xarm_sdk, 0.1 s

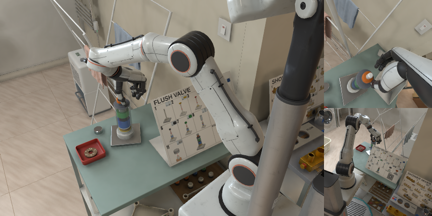R 699 -16 225, 0 0 -100, 12 -99 0, 48, tips 22 32 177, 34 101 178, 9 101 178, -14 57 94, -31 55 85. Base. Camera -233 575 1035, 60 -50 -62, -65 -76 -3
arm.set_servo_cartesian([699.4, -15.7, 224.8, -179.9, -0.1, 6.8])
arm.set_gripper_position(296)
arm.move_thumb(22.4, 32.1, 176.6)
arm.move_index(33.6, 100.9, 177.6)
arm.move_middle(8.8, 100.9, 177.8)
arm.move_ring(-13.9, 56.8, 93.7)
arm.move_little(-30.7, 55.1, 84.6)
base.move(0.0, 0.0, 0.0)

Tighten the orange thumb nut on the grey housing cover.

arm.set_servo_cartesian([703.0, -14.7, 225.1, -179.8, -0.6, 15.9])
arm.set_gripper_position(294)
arm.move_thumb(22.0, 32.6, 176.7)
arm.move_index(33.6, 100.6, 177.6)
arm.move_middle(8.8, 100.6, 177.7)
arm.move_ring(-13.9, 56.9, 93.5)
arm.move_little(-30.4, 55.1, 84.6)
